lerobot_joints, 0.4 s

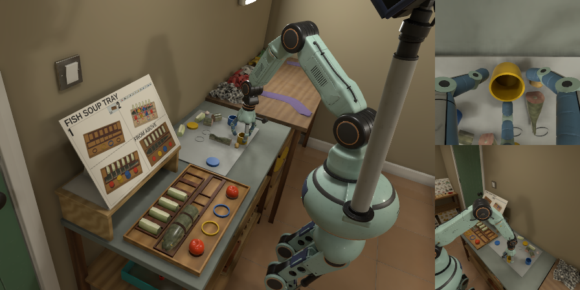R joints 30 45 101 8 28 -96, 425 -253 49, 1 1 -100, 51 86 1, 62, tips 0 -39 146, 34 20 147, -34 20 147. Torso joints 291. Base. Camera 90 1057 885, 27 -78 -56, -91 -40 11
{"j1.pos": 29.5, "j2.pos": 44.7, "j3.pos": 101.0, "j4.pos": 8.2, "j5.pos": 28.3, "j6.pos": -95.8, "grip.pos": 44, "thumb_x.pos": 0.0, "thumb_y.pos": -39.0, "thumb_z.pos": 146.1, "index_x.pos": 33.8, "index_y.pos": 19.6, "index_z.pos": 146.6, "middle_x.pos": -33.8, "middle_y.pos": 19.7, "middle_z.pos": 146.5, "t1.pos": 291.1, "forward.pos": 0.0, "left.pos": 0.0, "turn_left.pos": 0.0}

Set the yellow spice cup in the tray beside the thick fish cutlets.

{"j1.pos": 29.5, "j2.pos": 45.3, "j3.pos": 100.8, "j4.pos": 8.3, "j5.pos": 27.8, "j6.pos": -95.8, "grip.pos": 42, "thumb_x.pos": 0.0, "thumb_y.pos": -33.6, "thumb_z.pos": 146.1, "index_x.pos": 28.9, "index_y.pos": 16.6, "index_z.pos": 146.5, "middle_x.pos": -28.8, "middle_y.pos": 16.7, "middle_z.pos": 146.5, "t1.pos": 291.2, "forward.pos": 0.0, "left.pos": 0.0, "turn_left.pos": 0.0}
